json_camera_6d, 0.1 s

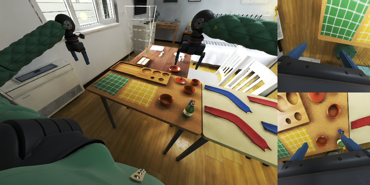R 289 -169 566, 0 72 69, 88 33 -35, 110. L -401 -223 650, 0 72 69, 88 33 -35, 110. Base. Camera 527, 0 -72 -69
{"right": {"position": [0.289, -0.169, 0.566], "rotation": [0.481, -0.605, 0.634, 0.877, 0.330, -0.350], "gripper": 0.110}, "left": {"position": [-0.401, -0.223, 0.650], "rotation": [0.480, -0.605, 0.635, 0.877, 0.330, -0.349], "gripper": 0.110}, "base": [0.000, 0.000, 0.000]}

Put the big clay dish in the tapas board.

{"right": {"position": [0.291, -0.169, 0.566], "rotation": [0.481, -0.605, 0.634, 0.877, 0.330, -0.350], "gripper": 0.110}, "left": {"position": [-0.399, -0.224, 0.649], "rotation": [0.481, -0.606, 0.634, 0.877, 0.331, -0.349], "gripper": 0.110}, "base": [0.008, 0.040, 0.000]}
